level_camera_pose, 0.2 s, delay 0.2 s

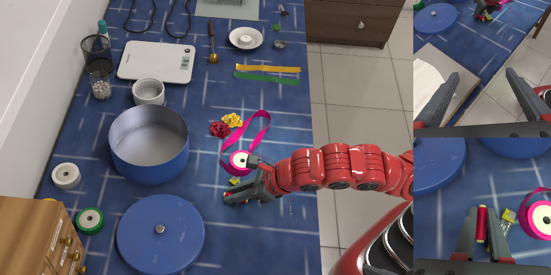R 82 929 551, -62 76 19, 29 0 96, 16. L 294 810 292, -47 66 58, 79 2 61, 80. Camera 944, 2 79 62, 100 -3 0
R521732388438576519529500596016 L574703323453566558579502561080

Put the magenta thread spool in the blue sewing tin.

R518724389439577519529500596000
